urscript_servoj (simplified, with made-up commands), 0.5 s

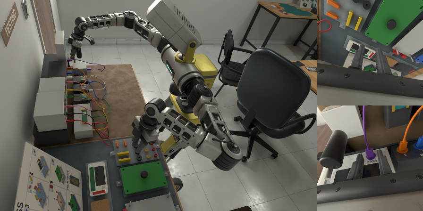R joints 106 59 -108 76 -87 69 -162, 568 -414 158, 34 0 -94, 3 100 1, 31. L joints 101 85 -87 134 -93 93 -117, 346 325 180, 25 6 -97, -25 97 0, 26. Torso joints 369. Base. Camera 523 797 902, -32 -65 -69, -94 30 15
right: servoj([1.8524, 1.0353, -1.8883, 1.3222, -1.5140, 1.1971, -2.8319])
right: rq_move(184)
left: servoj([1.7683, 1.4775, -1.5211, 2.3354, -1.6198, 1.6180, -2.0362])
left: rq_move(196)
set_torso([0.369])
set_base([0.000, 0.000, 0.0000])

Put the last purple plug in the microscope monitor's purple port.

right: servoj([1.9617, 1.2464, -1.8819, 1.8623, -1.6429, 1.3686, -2.3842])
set_base([0.000, 0.000, 0.0003])
